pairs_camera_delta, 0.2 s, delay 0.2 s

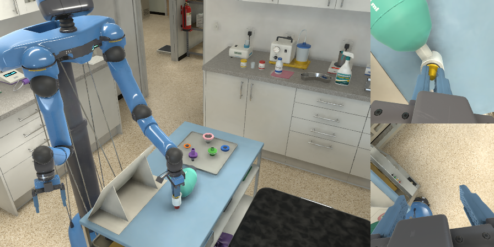R -559 343 1387, 7 98 20, -89 15 -43, 94. L -44 333 1602, 2 85 53, 47 46 -76, 14. Base. Camera 1222, -2 -85 -52

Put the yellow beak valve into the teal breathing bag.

R: position x=+0 y=+0 z=+0 | L: position x=+0 y=+2 z=+1 grip=-14 | base forward=+0 left=+0 turn_left=+0.0
